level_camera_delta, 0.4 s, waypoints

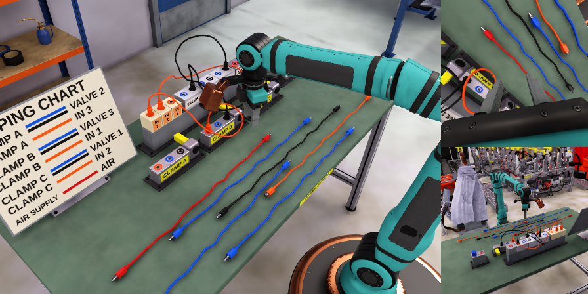R 92 738 945, 0 100 0, 35 0 -94, 44. Base. Camera 908, 0 67 74, 100 0 0

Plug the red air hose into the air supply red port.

R556559549520457468510 B500500500
